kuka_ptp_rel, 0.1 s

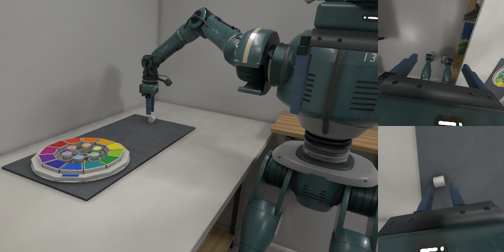R joints 56 130 -124 66 -34 54 -25, -125 -722 842, 1 2 -100, 92 40 1, 39. L joints 122 16 -99 75 -60 98 -121, 478 51 1126, 0 0 -100, 0 -100 0, 110. Torso joints 350. Base. Camera 874 62 1215, -82 -48 -32, -52 85 7

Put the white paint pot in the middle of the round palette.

R: PTP_REL {A1 0.54, A2 -0.14, A3 -0.64, A4 -0.19, A5 0.04, A6 -0.25, A7 -0.03}
